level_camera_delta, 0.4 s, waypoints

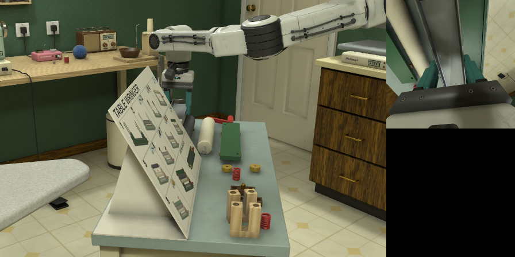R -39 428 1442, 0 100 0, -100 0 7, 56. Base. Camera 517, 1 32 95, 100 -2 0

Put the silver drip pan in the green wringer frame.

R461507503500501500483 B500500500
